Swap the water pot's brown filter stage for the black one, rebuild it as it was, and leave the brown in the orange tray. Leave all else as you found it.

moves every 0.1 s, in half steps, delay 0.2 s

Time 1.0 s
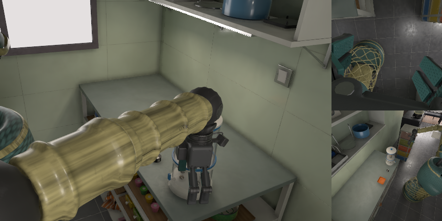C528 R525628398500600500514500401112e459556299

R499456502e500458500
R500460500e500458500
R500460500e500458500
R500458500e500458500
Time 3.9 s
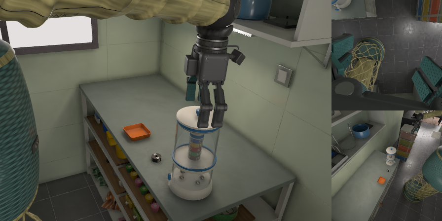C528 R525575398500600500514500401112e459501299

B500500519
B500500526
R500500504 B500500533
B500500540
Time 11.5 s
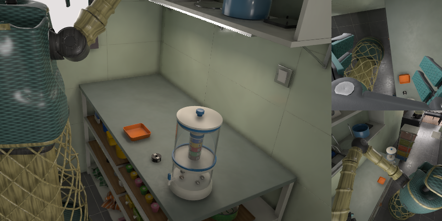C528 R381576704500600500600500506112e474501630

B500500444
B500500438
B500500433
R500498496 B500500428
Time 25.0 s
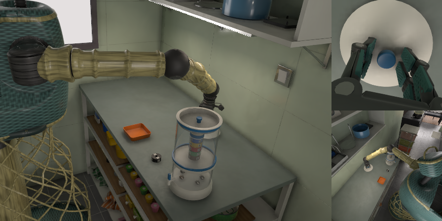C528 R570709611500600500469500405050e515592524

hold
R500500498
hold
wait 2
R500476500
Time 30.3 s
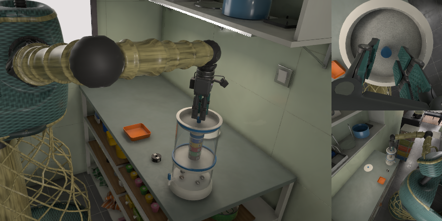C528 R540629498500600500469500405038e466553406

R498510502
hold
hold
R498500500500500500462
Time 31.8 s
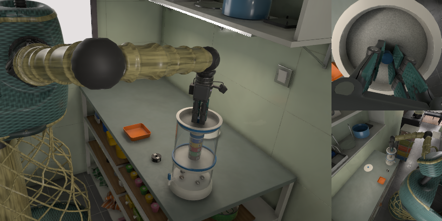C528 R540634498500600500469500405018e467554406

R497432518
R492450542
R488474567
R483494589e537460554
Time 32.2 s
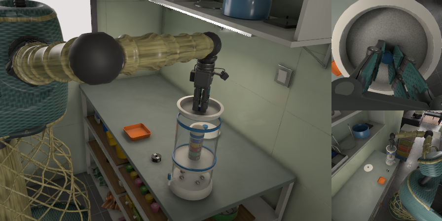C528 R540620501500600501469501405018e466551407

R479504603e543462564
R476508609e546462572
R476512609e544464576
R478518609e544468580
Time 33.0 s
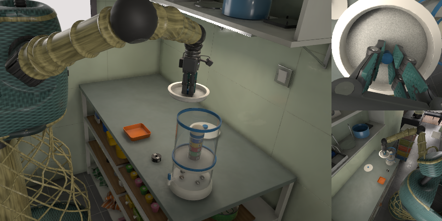C528 R532625542500600499469499405018e483535436

R489594555e543526558
R490600547e541532556
R490602545e541534558
R490602545e541536560
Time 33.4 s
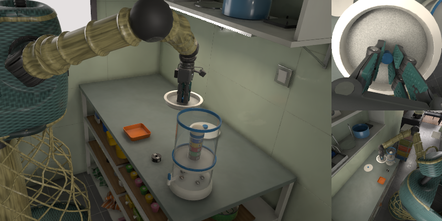C528 R529644556500600499469499405018e493538451

R490600545e539540562
R490602545e537544562
R490602543e535548564
R490602543e534552566
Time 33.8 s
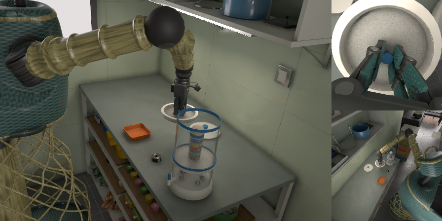C528 R527665566500600499469499405018e502545465

R490602543e532556566
R492602540e527556565
R492602534e525562559
R493600524e521562549
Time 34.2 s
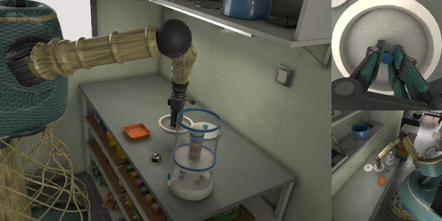C528 R525688575500600499469499405018e509556480

R497592514e516558537
R500570504
R500544500
R500520498
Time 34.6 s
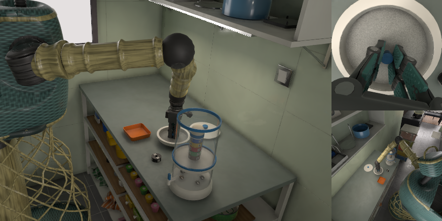C528 R524708580500600499469499405018e514569491

R498506498502500500520
hold
R500500500
hold
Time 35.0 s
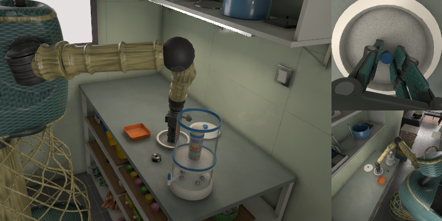C528 R524712580500600500469500405034e515573493

hold
hold
R500478500
R500454498498500500491e493470484
R501428488e488454467
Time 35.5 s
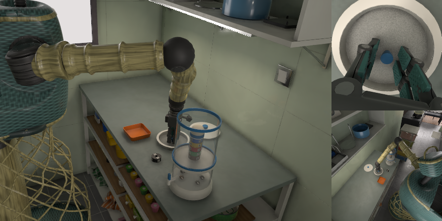C528 R524712580500600500469500405038e515573493

R503414476500500500500e483444451
R504406462e479440437
R505408452e474444427
R507408446e470448424
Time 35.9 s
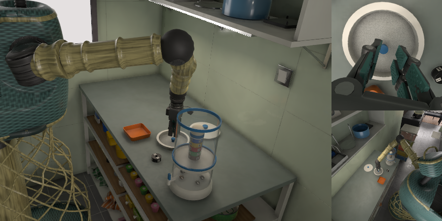C528 R525698577500600500469500405029e512564486

R507408446e468452424
R505408446e464454424
R505408444e460456424
R505408444e458460424
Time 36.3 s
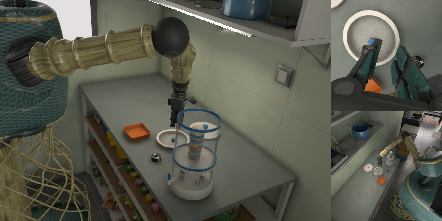C528 R526678566500600501469501405029e506552470

R507408446e456464428
R507408446e456470430
R507408444e454474430
R507408444e452476434
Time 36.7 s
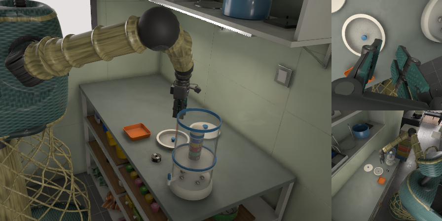C528 R527658554500600501469501405029e497544453

R505410444e450480435
R507414438e450488435
R508422427e448496429
R511438415e448508427
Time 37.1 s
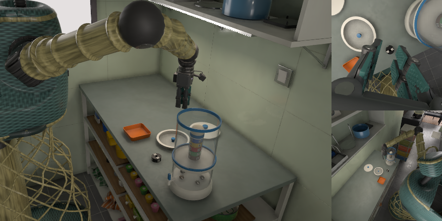C528 R528639542500600501469501405029e486539438

R511454405e448520425
R513474397e448534421
R512488393e448544423
R512498391e448552425
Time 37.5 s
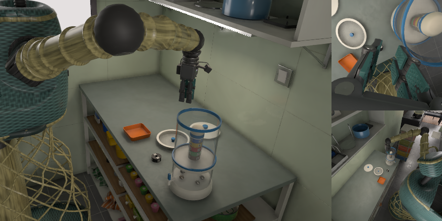C528 R530625524500600501469501405029e474540421

R512500393e448556431
R510500393e448560435
R510500395e451564441
R509502409496502500500e457560450
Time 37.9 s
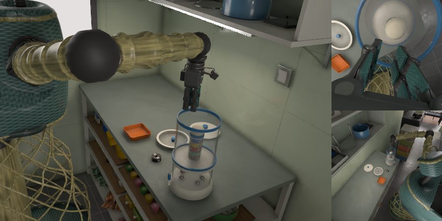C528 R532623501500600501469501405029e463552404

R508504427e468548466
R506510454e479530479
R503516476
R500512492
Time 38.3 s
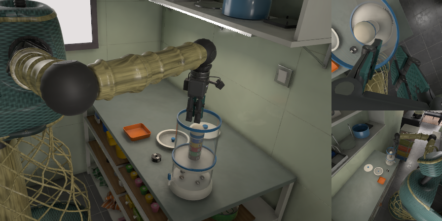C528 R534624482500600501469501405029e453565393

hold
hold
R500500502
R500504502
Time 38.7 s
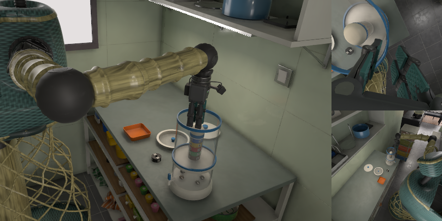C528 R534626478500600500469500405029e452567392

R498516502
R496532504
R498546502
R500554502
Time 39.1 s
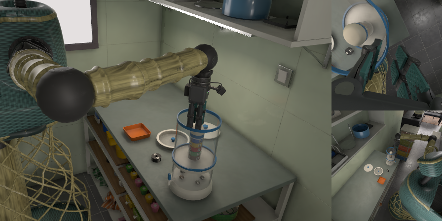C528 R534628479500600500469500405029e452567392

R500546500
R498530500
R498512502
R498502502
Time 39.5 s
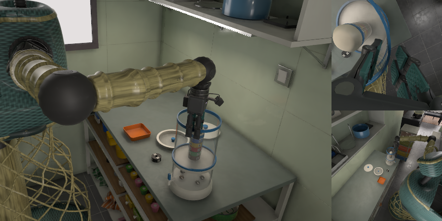C528 R534638479499600500469500405029e453569392

hold
R498498502500500500471
hold
hold
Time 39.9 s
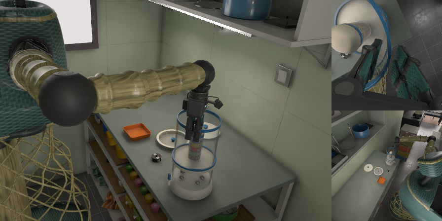C528 R534640479500600500469500405029e453569392

hold
hold
R500500500498500500500
hold
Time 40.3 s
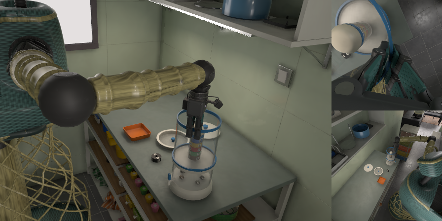C528 R534640479500600501469501405006e453570392

hold
R498478500
R500452500
R500422500
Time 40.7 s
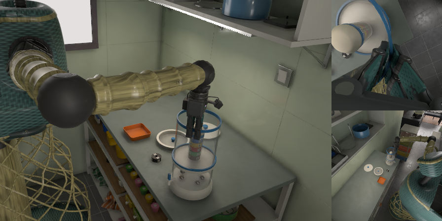C528 R534640479500600501469501405006e452570391

R498402502e496480502
R498390504e494482500
R498390504
R498392508
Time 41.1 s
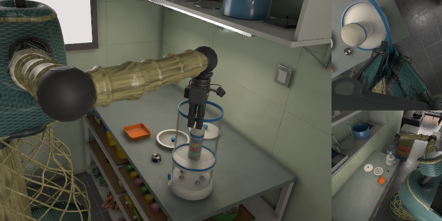C528 R534626478499600499469499405006e452566392

R497398514
R490416533
R485438553
R478466577e520454531
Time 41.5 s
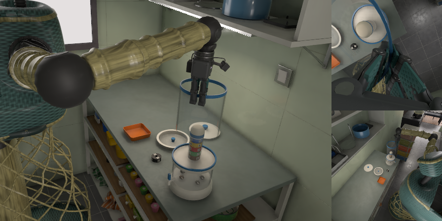C528 R534603480499600500469499405006e452558394

R471486596e528454539
R467502604
R468510606
R465520604e533456550
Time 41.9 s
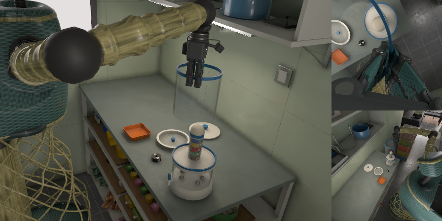C528 R529595495500600499469499405006e456547401

R467528602e537464552
R469538598504500500500e539470554
R471546594e539472556
R471552592e541476560
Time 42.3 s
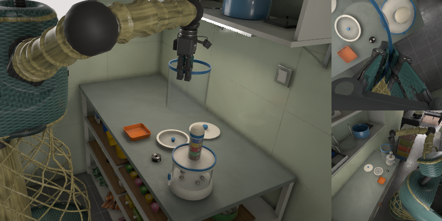C528 R522599517500600499469499405006e464536414

R471554592e544478566
R471556592504498500500e544480570
R471554592e544482572
R471554592e546486578
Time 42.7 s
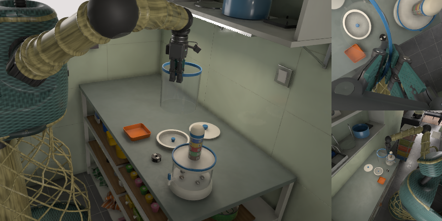C528 R517610536500600499468499405006e473529428

R471554590e545490584
R471556590504500500500e543494586
R473554592e543498590
R471554592e541500594
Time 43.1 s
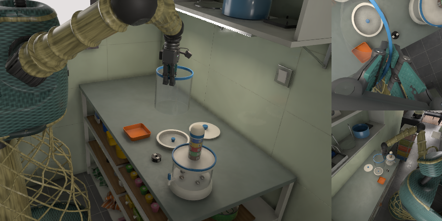C528 R511622556500600499469499405006e483525447

R471554590e539504596
R473556590504500498500e535508598
R473554590e531512600
R471554590e529516601
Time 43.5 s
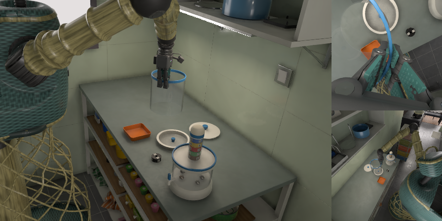C528 R505634575500600500469500405006e492525468

R471554592e525520601
R473554592504500500500e522524603
R473554590e517526599
R473556588e515530599
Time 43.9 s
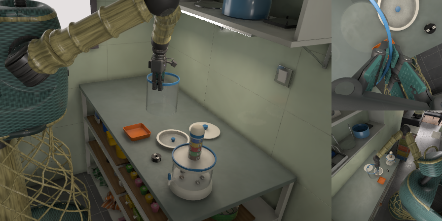C528 R499647595501600500469501405006e499528492

R474560583e511534596
R480566569504498500500e510538582
R486568547e509540564
R493558524e510534538
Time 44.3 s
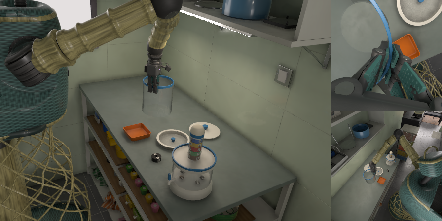C528 R493659613500600501469501405006e502534515

R496540508504500498500e507524518
R500518500e504510504
R500504498e502504498
R500498500e500498498
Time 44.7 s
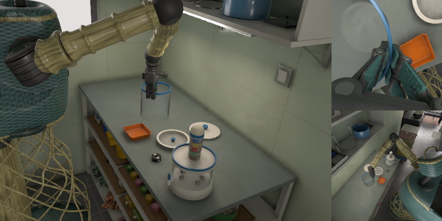C528 R491672620500600502469502405006e504542525

hold
R500498500
R500510500
R500520500500500500500
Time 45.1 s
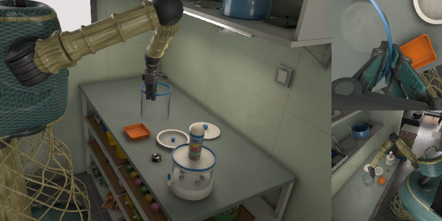C528 R491673620501600502469502405006e504542525

R500522500498500500500
R500516500498500500500
R498506500
R498504498498500500523
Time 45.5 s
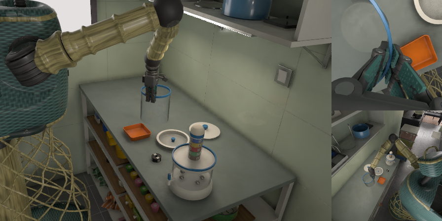C528 R491676620500600501469501405006e504544527

hold
hold
hold
hold
hold
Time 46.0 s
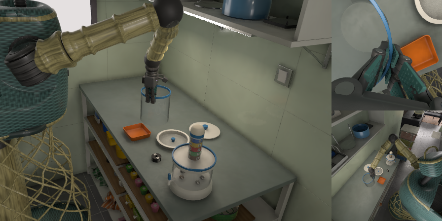C528 R491677620500600501469501405006e504544527

hold
hold
hold
hold
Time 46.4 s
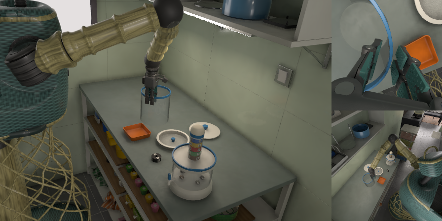C528 R491678620500600501469501405029e504545528

R500478500e499494490
R500456500500500500540e497482478
R504436492500500500540e492468468
R507430482498502502540e490460458
